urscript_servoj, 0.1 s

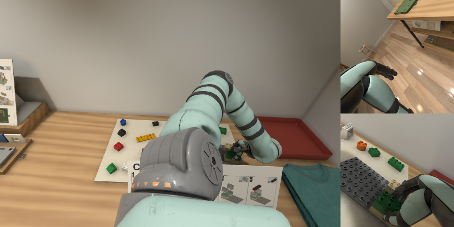R joints -38 86 -98 96 104 87 39, -238 -593 853, 23 -5 -97, -14 -99 1, 28, tips 14 19 104, 20 60 105, 5 60 105. L joints -7 -3 -21 144 30 -126 53, 306 153 921, -5 0 -100, -100 0 5, 81, tips 13 10 103, 18 -89 104, 3 -89 105. Torso joints 304. Base. Head -84 38. Camera 33 -87 1446, 4 -78 -62, -99 -11 6
servoj([-0.6600, 1.5084, -1.7147, 1.6752, 1.8236, 1.5180, 0.6846]) # right
rq_move(166) # right
set_thumb([0.014, 0.019, 0.104]) # right
set_index([0.020, 0.060, 0.105]) # right
set_middle([0.005, 0.060, 0.105]) # right
servoj([-0.1225, -0.0467, -0.3582, 2.5102, 0.5151, -2.1994, 0.9285]) # left
rq_move(0) # left
set_thumb([0.013, 0.010, 0.103]) # left
set_index([0.018, -0.089, 0.104]) # left
set_middle([0.003, -0.089, 0.105]) # left
set_torso([0.304])
set_base([0.000, 0.000, 0.0000])
set_head([-1.4647, 0.6643])

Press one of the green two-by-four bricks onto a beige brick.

servoj([-0.6596, 1.5093, -1.7139, 1.6784, 1.8244, 1.5159, 0.6851]) # right
rq_move(162) # right
set_thumb([0.014, 0.018, 0.104]) # right
set_index([0.020, 0.061, 0.105]) # right
servoj([-0.1221, -0.0470, -0.3559, 2.5110, 0.5173, -2.2002, 0.9277]) # left
set_base([0.000, 0.000, -0.0002])
